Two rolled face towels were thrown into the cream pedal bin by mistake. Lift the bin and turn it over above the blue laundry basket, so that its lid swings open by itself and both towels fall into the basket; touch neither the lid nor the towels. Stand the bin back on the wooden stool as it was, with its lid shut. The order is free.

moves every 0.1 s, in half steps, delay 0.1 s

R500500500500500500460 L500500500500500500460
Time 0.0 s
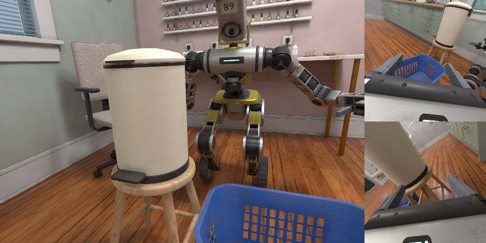C515 R445566487493514401406531511110e504562587 L646551421409514461461501592110e674548511

R497496499503498501460 L492500496504500499460
R490490497507496502460 L480500490508500499460
R482478496513492502460 L458502481516500499460
R473466494520486504460 L433502470527500497460
R466460493527482504466 L414500464533498497470
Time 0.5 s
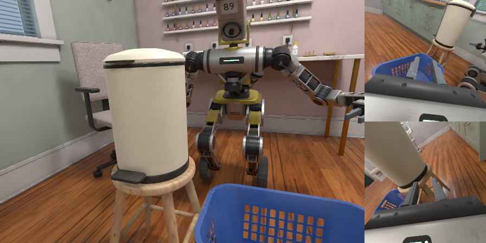C515 R442563486497521402405529509025e498560588 L640552418409518463461493592019e675547510

R463456491528482503500 L404500465535498497500
R463454491528480503500 L399500471535498497500
R464450493527480506500 L397502476535498497500
R466452493527480506500 L394500481532498495500
R465452491527478504500 L394500487530496496500
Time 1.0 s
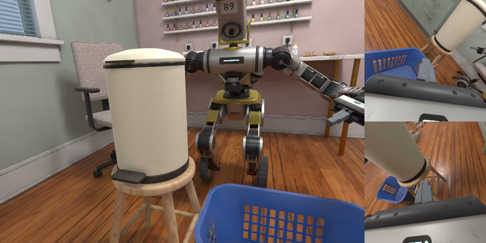C515 R432551484513545412403524498000e471545588 L613552410410532470459466585000e678541499

R466450488526476502500 L394498494527496497500
R470448485525476504500 L394498500525496500500
R473448471518474504500 L394498504523496499500
R480452454507472502500 L393500509519496500500
R487468443492478501500 L393500515517496501500
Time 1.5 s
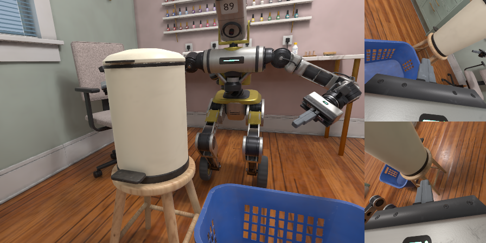C515 R424538478530563428405524481000e449523578 L585552410412541476456448573000e677534482

R496492438475488502500 L393500519515498501500e452530453
R502514438466498501500 L394498523509498501500e445538457
R507526439464504500500 L393500528507496502500e441540463
R508530442464506500500 L395500531503496503500e435542471
R507530445463506502500 L396502535499496504500e429546478
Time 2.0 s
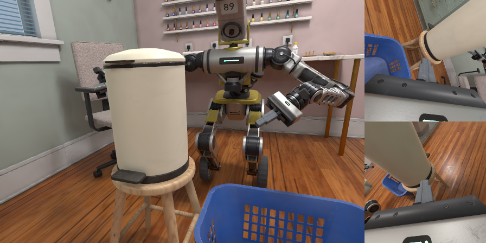C515 R424538463535545418406517470000e443515569 L556552416412542478455441566000e665541470

R507532447463508502500 L398504537497496503500e424554488
R506532449465508501500 L401504538493496504500
R504530450466510501500 L403504539487496506500
R503530453466510501500 L406508540485496507500
R503528459471508501500 L415508535484496508500
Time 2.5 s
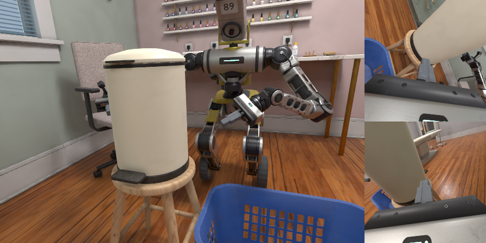C515 R425546449528517405404506473000e450536562 L530553426411536472455443569000e644555468

R501524466475508502500 L432506529483498506500
R500516475484506501500 L451506523485498505500
R501512485490504501500 L469504515489498504500
R502504493494502500500 L484504508
L494500502
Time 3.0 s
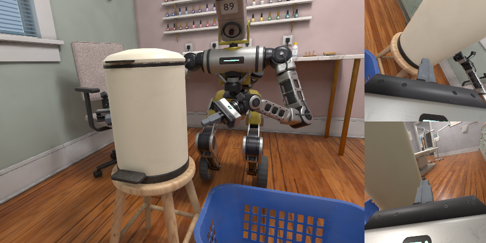C515 R426551442523501403403500477000e458549552 L515555432410528466456450575000e628564475

hold
R500500500
hold
R501504491 L498500494
R506506479 L495504485
R513512458 L488508470
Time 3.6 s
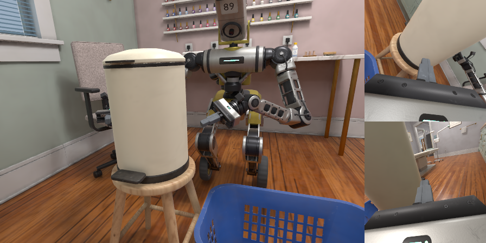C515 R426551441523500403403500477000e458550551 L515555432410528466456450575000e627564475

R521518436 L481512456
R529522418 L476516447e481478462
R534524413 L472516442
R536520418 L469514445
R535516429 L467510452
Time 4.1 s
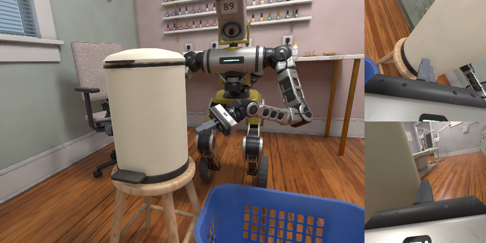C515 R433557422523500403403500477000e461551536 L508558419410528466456450575000e623560467

R531510447 L471506465
R523506469 L478502480
R518504485 L485500492
R519502494500498500500 L488498502500502500500
R522502497500494500500 L490494508499502503500
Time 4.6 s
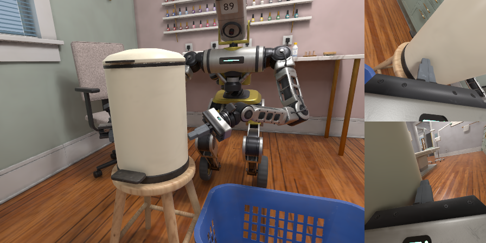C515 R439558412523500403403500477000e465552526 L502560412410528467457450575000e616556462

R530504494499494498500 L489492512499502504500
R536504494499492498500 L484490516
R542504492499490498500 L479486518501504504500
R542498492 L474478517501506508500
R539486491497492497500 L471464514498506511500
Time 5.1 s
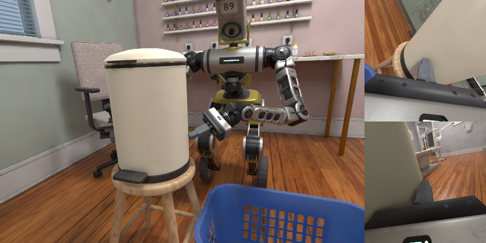C515 R440558411525500403403500475000e465552526 L503559413410529467457450575000e616557462

R539470491 L471446514498504511500
R540452493 L471428514
R539436495 L472420516
R540440499 L474424517e482490489
R542448499 L477434518
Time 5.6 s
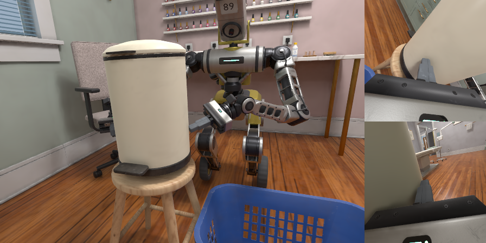C515 R441552412525501403403501475000e462550528 L503552414410529467457450575000e616556461

R542458499 L477444518
R539468497 L474456515
L473464513
hold
L472468512
hold
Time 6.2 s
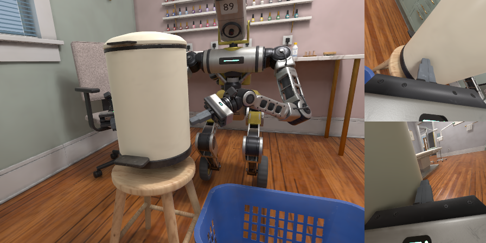C515 R442548413525500403403501475000e460549531 L504548415410529467457451575000e617555460

R539476491 L472464510
R543468490 L470456510
R557460481496490499500 L479448505499504517500
R573456467495486497500 L495444497498506520500
R591462452499482496500 L513448489502504518500
R603474444504480494500 L528456484508500516500
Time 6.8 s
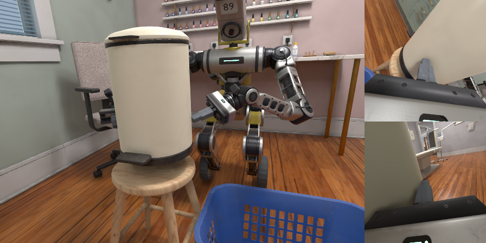C515 R444544410527501404404501473000e459548529 L507544413409527468458449575000e619553458

R610484444510478492500 L535462484513496513500
R610486450514478491500 L538462487518494509500
R605486460518480492500 L535462492523492505500
R599484467520482491500 L534464495525490504500
R591484476520484491500 L531464498525492504500
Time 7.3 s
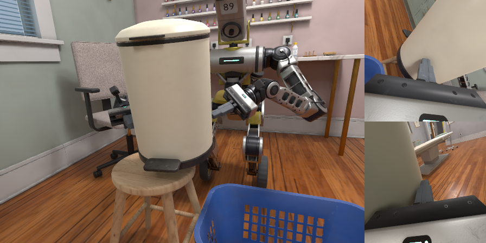C515 R461544398538514409408511463000e459541518 L523541408411533468454439564000e631550457

R587484481520486491500 L530464501525492504500
R584482486520486491500 L530466502525492504500
R583480491520486491500 L532466506525494504500
R581480496518486492500 L534468507525494504500
R580478498518488492500 L535468509524492502500
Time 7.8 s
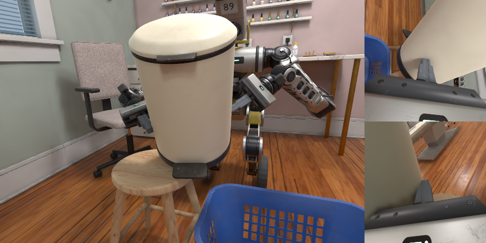C515 R476547394547535419412525460000e458533510 L536537407416546471446428543000e638546455

R580478505520488491500 L535470511524492502500
R577476510520488491500 L537468515524492502500
R577478516520490491500 L538470519526492502500
R575478521522490490500 L538470519526494502500
R572476524522490490500 L537470521527494504500
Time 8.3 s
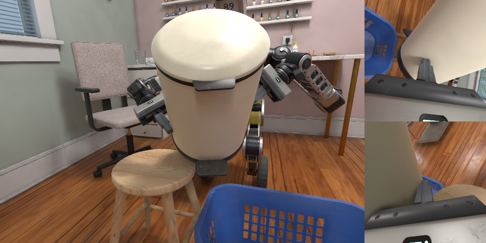C515 R491549395554551433416538461000e459528504 L550533410420556478440422519000e645542455

R569474529523492492500 L537472523527494504500
R568474534523492492500 L538474525526494502500
R566476539525492492500 L537474528526494502500
R565476541524492490500 L535474528526496502500
R564474546525494492500 L534476531528496503500
